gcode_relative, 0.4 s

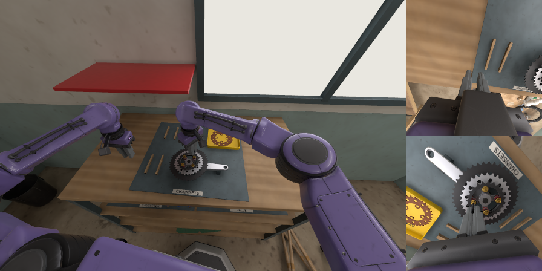R 485 148 112, 0 0 -100, -84 54 0, 4. L 398 406 123, 0 0 -100, 13 -99 0, 16. Base. Head 13 46. Camera 129 18 597, 68 15 -72, 22 -98 0

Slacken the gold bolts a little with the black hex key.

T1 G91 G1 X0.4 Y0.2 Z-6.5 A0.0 B0.0 C0.5 S0.0
